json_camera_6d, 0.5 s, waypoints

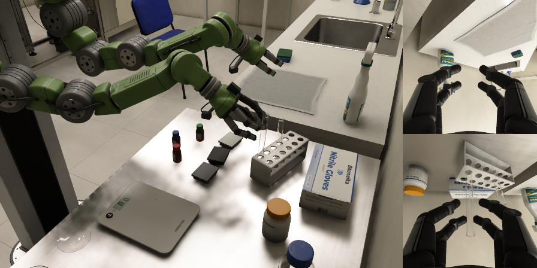R 151 -19 918, 78 61 15, 30 -57 76, 33, tips 18 -25 147, 18 25 147, -18 13 145, -18 -13 145. L 230 -230 1128, 71 25 66, -42 -61 68, 33, tips 18 25 146, 18 -24 146, -18 -25 146, -18 25 146. Camera 695, -2 -81 -58
{"right": {"position": [0.151, -0.019, 0.918], "rotation": [-0.552, 0.550, 0.626, 0.298, -0.572, 0.765], "gripper": 0.033, "thumb": [0.018, -0.025, 0.147], "index": [0.018, 0.025, 0.147], "middle": [-0.018, 0.013, 0.145], "ring": [-0.018, -0.013, 0.145]}, "left": {"position": [0.230, -0.230, 1.128], "rotation": [-0.564, 0.757, 0.330, -0.416, -0.605, 0.679], "gripper": 0.033, "thumb": [0.018, 0.025, 0.146], "index": [0.018, -0.024, 0.146], "middle": [-0.018, -0.025, 0.146], "ring": [-0.018, 0.025, 0.146]}}

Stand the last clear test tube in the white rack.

{"right": {"position": [0.152, 0.021, 0.947], "rotation": [-0.552, 0.551, 0.626, 0.298, -0.571, 0.765], "gripper": 0.033, "thumb": [0.018, -0.025, 0.147], "index": [0.018, 0.025, 0.147], "middle": [-0.019, -0.002, 0.139], "ring": [-0.019, 0.001, 0.138]}, "left": {"position": [0.230, -0.230, 1.129], "rotation": [-0.564, 0.757, 0.330, -0.416, -0.606, 0.679], "gripper": 0.033, "thumb": [0.018, 0.025, 0.146], "index": [0.018, -0.024, 0.146], "middle": [-0.018, -0.025, 0.146], "ring": [-0.018, 0.025, 0.146]}}
